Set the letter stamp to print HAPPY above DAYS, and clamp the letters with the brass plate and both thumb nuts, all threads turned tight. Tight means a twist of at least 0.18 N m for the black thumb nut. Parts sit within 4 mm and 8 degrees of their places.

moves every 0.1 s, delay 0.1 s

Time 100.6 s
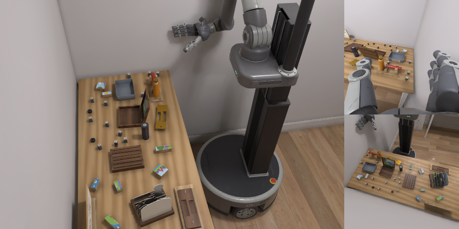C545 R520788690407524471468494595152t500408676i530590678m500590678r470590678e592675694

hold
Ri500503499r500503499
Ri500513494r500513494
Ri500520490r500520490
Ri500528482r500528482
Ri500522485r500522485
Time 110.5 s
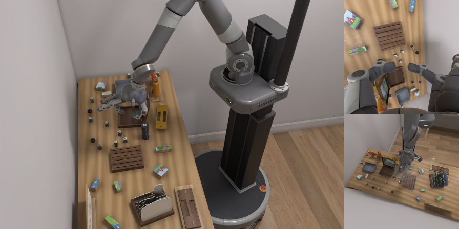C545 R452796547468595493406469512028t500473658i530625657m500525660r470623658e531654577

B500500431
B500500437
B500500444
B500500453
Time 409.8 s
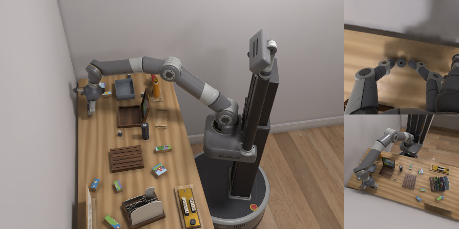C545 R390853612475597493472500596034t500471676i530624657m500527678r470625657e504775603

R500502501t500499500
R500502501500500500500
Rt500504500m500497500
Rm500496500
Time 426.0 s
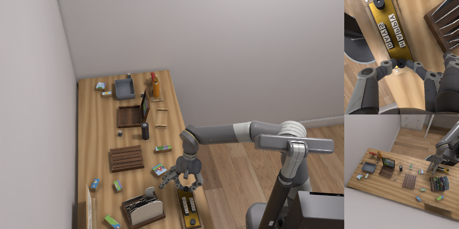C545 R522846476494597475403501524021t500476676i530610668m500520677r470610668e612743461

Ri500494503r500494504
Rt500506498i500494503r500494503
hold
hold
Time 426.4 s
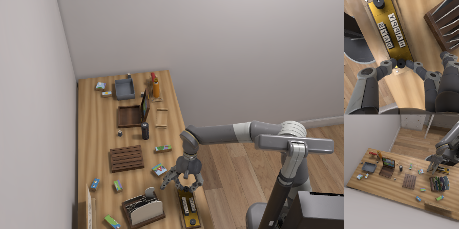C545 R522846476494597475403500524021t500476676i530603672m500520677r470604672e612743461

Ri500498501r500499501
R500502499t500503500i500499501m500495499
Rt500501500i500501500m500498500
Rt500499500m500501500r500500499
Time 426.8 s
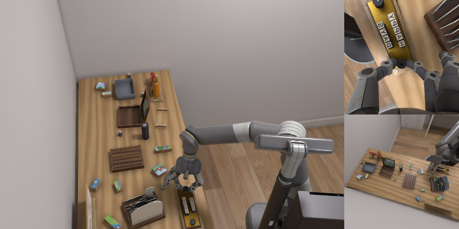C545 R522846476494597475403500524020t500477675i530601673m500520678r470601673e612743461

Rt500498500m500502500r500500499
Rt500497500m500502500
Ri500499500r500501500
hold
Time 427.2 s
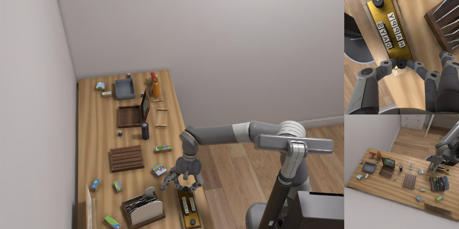C545 R522847476494597475403501524024t500475676i530602673m500523678r470600673e611743461

Ri500505497m500501500r500506497
Ri500507496r500506497
Ri500513492m500502500r500514491
Rt500499500i500514491r500514490
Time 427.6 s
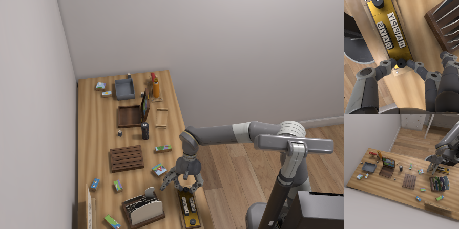C545 R522847476494597475403501524026t500474676i530605671m500523678r470605671e611743461

R500495500502500500500i500513491r500514490
R500491499505499499500i500510492r500510493
R500492497511497498500i500506495r500506495
R499497498515496497500i500504496r500503498
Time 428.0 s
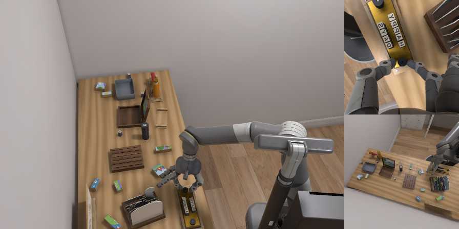C545 R522845476495597478403500524029t500473676i530620661m500525678r470622660e612743459

R499501497514496497500r500502498
R499504498511497498500
R500505499507499499500i500501499r500502498
R500505500
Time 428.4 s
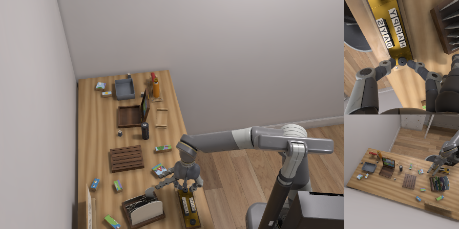C545 R522845475500600498402500518029t500473676i530624657m500525678r470624657e612742455

R500503500
hold
hold
hold
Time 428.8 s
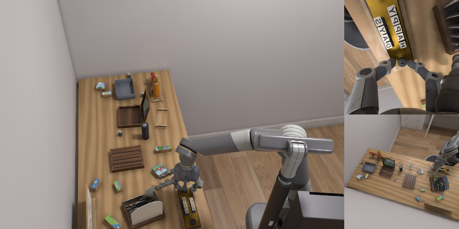C545 R522846475500600500402500519029t500473676i530624657m500525678r470625657e612742455

R499500500t500504500m500496500
R498500500500502500500m500495500
R498500500500514500500t500504500
R499500500500528500500t500504500m500495500
R500500500500539500500t500499500m500495500
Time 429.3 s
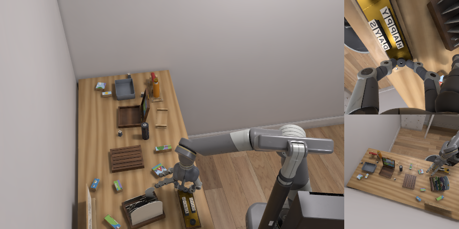C545 R521847475500600500406500533022t500476676i530624657m500521678r470625657e611742455

R500500500500546500500t500503499m500495498
R500500500500548500500t500510496i500496503m500485494r500494505
R501501500500549500500t500518493i500494505m500476489r500493506
R501500500500550500500t500520492i500492506m500473487r500493506
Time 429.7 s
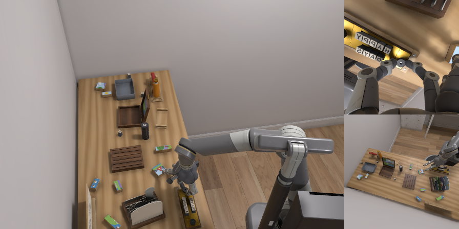C545 R521847476500600500450500586019t500476676i530623658m500519678r470622659e610742454

R501500500500549500500i500492506r500492506
R501500500500549500500i500492506r500492506
R501500500500549500500t500518493i500492505m500473488r500492506
R500500500500549500500i500492505r500492505
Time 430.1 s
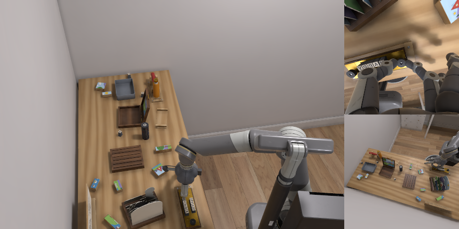C545 R521847476500600500524500597018t500477675i530613665m500519677r470613666e610742453

R500500500500549500500i500492505r500492505
R500500500501548500500i500494504r500492505
R500500500501548500500i500494504r500492505
R500500500500549500500i500494504
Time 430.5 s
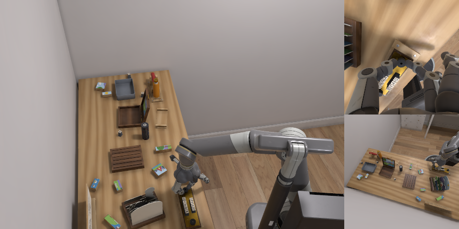C545 R521847475500600500584500555018t500477675i530605671m500519677r470604672e610742452

R500500500500550500500i500493504r500497502
R500500500500546500500i500493504r500499500
R500500500500539500500
R500500500500528500500
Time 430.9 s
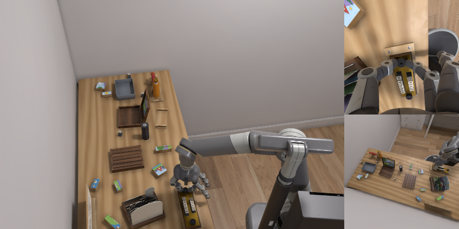C545 R522847475500600500599500486018t500478675i530597675m500519677r470599675e610742450

R500500500500514500500i500498501r500498501
hold
Rr500497501
hold
Rt500511496m500483493
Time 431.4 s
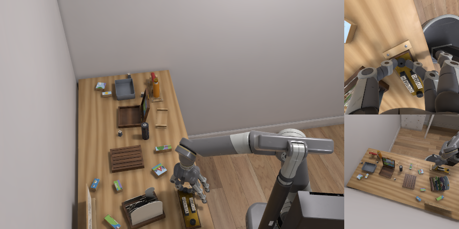C545 R522847475500600500594500467018t500478675i530595676m500519677r470596676e610742450

Rt500502499m500497499r500502500
Rt500499500m500501500
Rt500497500m500502500r500501500
Rt500497500m500502500
hold
Rm500501500
Ri500506497m500502500r500505497
R500498500500494500500i500517491m500502500r500514491
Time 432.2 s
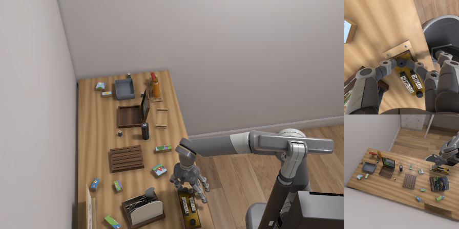C545 R521847475500600500595500467025t500474675i530595676m500522678r470598676e610742450

R500495500500481500500i500517491m500502500r500520487
R500494500500469500500t500499500i500516490m500502500r500519487
R500495500500459500500i500512491r500513490
R500497500500454500500i500509493r500508493
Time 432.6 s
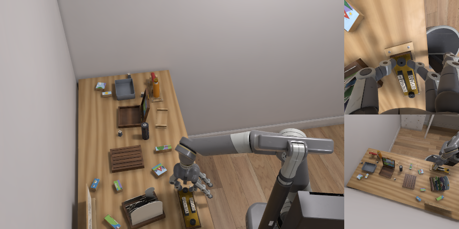C545 R521845475500600500600500494028t500474675i530612667m500524678r470616664e610742450

R500499500500452500500i500509493r500505496
R501500500500452500500
R500500500500451500500i500503497r500502499
R500500500500451500500i500503497
